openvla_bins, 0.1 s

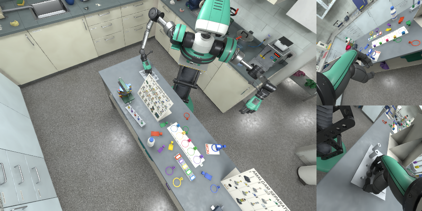R -106 -356 1539, -11 45 88, 57 76 -32, 18, tips 16 24 106, 17 70 107, 6 44 74, -10 40 66, -21 39 60. L 617 30 1064, -10 46 88, 62 -67 41, 18, tips 15 -31 124, 23 -64 125, 6 -63 125, -10 -40 66, -22 -39 59. Base. Camera 1214, 10 -45 -88

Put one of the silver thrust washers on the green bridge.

128 128 128 128 128 128 49 128 128 128 128 128 128 128 128 128 128 128 128 128 128 128 128 128 128 128 128 128 48 128 128 128 128 128 128 128 128 128 128 128 128 128 128 128 128 128 128
